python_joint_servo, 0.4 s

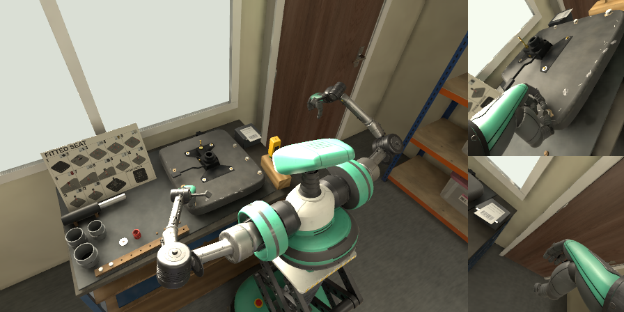R joints 92 84 -43 112 -106 92 -152, 496 -418 1054, 2 -14 -99, 99 -13 4, 55, tips 15 12 125, 21 82 126, 4 82 126, -13 83 122, -28 85 109. L joints 32 107 -29 128 100 -36 0, 446 298 841, -4 -5 -100, -87 49 1, 4, tips 18 -33 107, 19 -59 108, 7 -45 63, -10 -43 56, -22 -41 51. Torso joints 150. Base. Camera -296 558 1914, 60 -38 -71, -52 -85 2
right.servo_j([1.599, 1.466, -0.754, 1.957, -1.851, 1.613, -2.661])
right.gripper.move(0.055)
right.move_thumb(0.015, 0.012, 0.125)
right.move_index(0.021, 0.082, 0.126)
right.move_middle(0.004, 0.082, 0.126)
right.move_ring(-0.013, 0.083, 0.122)
right.move_little(-0.028, 0.085, 0.109)
left.servo_j([0.563, 1.864, -0.499, 2.237, 1.745, -0.628, 0.008])
left.gripper.move(0.004)
left.move_thumb(0.018, -0.033, 0.107)
left.move_index(0.019, -0.059, 0.108)
left.move_middle(0.007, -0.045, 0.063)
left.move_ring(-0.010, -0.043, 0.056)
left.move_little(-0.022, -0.041, 0.051)
torso.move(0.150)
base.move(0.000, 0.000, 0.000)

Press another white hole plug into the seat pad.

right.servo_j([1.600, 1.465, -0.753, 1.956, -1.851, 1.614, -2.661])
right.gripper.move(0.056)
right.move_ring(-0.012, 0.083, 0.122)
left.servo_j([0.563, 1.863, -0.498, 2.238, 1.745, -0.630, 0.008])
left.gripper.move(0.000)
left.move_thumb(0.018, -0.040, 0.103)
left.move_index(0.020, -0.052, 0.105)
left.move_ring(-0.011, -0.042, 0.056)
left.move_little(-0.021, -0.041, 0.051)
